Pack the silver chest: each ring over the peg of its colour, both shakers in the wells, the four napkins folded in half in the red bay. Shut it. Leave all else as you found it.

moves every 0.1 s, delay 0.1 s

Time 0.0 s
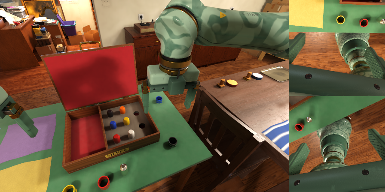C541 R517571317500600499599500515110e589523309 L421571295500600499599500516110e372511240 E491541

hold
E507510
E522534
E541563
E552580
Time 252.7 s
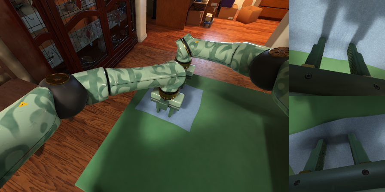C549 R541622373501600503589501455041e573547310 L524622331503600502589499455041e459553296 E494549

R500503500500500499494 L498503501501500501494
hold
hold
hold
R501503499500500500495 L497503501500500501495
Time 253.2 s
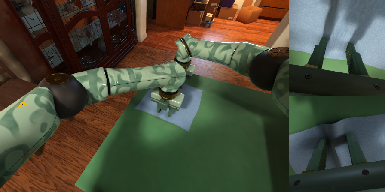C549 R541622373501600503589500455035e573547310 L524622331503600502589499455036e459553296 E494549

hold
L498503501
hold
R500503500499500500495 L498503501501500501494
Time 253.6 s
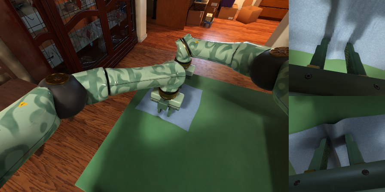C549 R541622373501600503589501455031e573547310 L524622331503600502589499455031e459553296 E494549

hold
hold
hold
R501503500500500499493 L498503501500500501493
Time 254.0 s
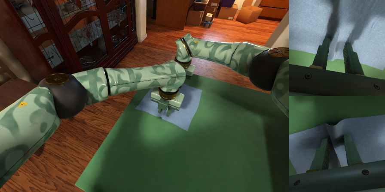C549 R541622373501600503589501455026e573547310 L524622331503600503589499455026e459553296 E494549

hold
hold
R501503499500500500500
R501503499500500500493 L498503501501500501493
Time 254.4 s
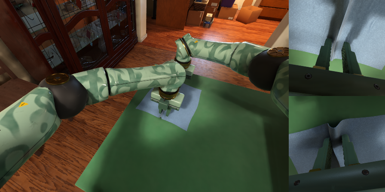C549 R541622373501600503589500455020e572547310 L524622331502600502589499455020e459553296 E494549

hold
hold
hold
R500503500500500500494 L498503501500500501494
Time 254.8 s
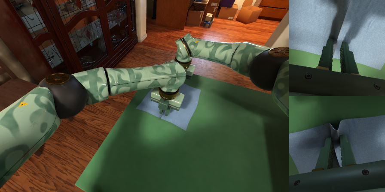C549 R541622373501600503589501455014e573547310 L524622331502600503589499455014e459553296 E494549

hold
R500503500500500500496 L499503501501500501497
hold
L500503500500500500497
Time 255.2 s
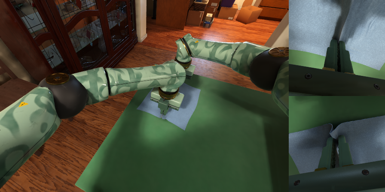C549 R541622373501600503589500455008e573547310 L524622331502600503590500455002e460553296 E494549

hold
R500503500500500500497
hold
hold
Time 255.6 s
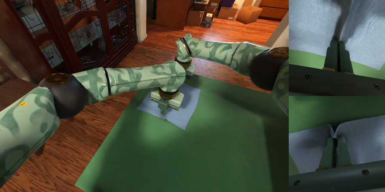C549 R541622373501600503589500455002e573547310 L524622331502600503589500455002e459553296 E494549

R500503500500500500497
hold
hold
R500498501 L500498499
R500493500 L500493499
